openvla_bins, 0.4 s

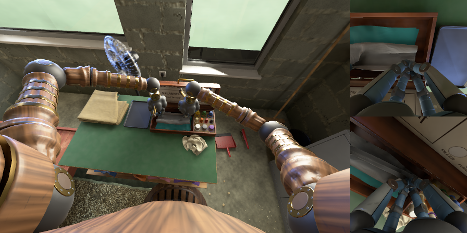R 81 -15 958, -5 45 89, 96 26 -8, 0, tips 0 -8 180, 10 0 181, -1 11 184, -10 2 183. L -109 -25 968, 5 50 86, -75 58 -30, 0, tips 0 11 181, 12 4 184, -1 -7 182, -11 1 182. Camera 1707, 0 -53 -85

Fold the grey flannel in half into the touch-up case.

128 126 114 126 125 127 0 128 128 128 128 128 128 128 128 128 128 128 128 128 125 115 124 131 126 0 128 128 128 128 128 128 128 128 128 128 128 128
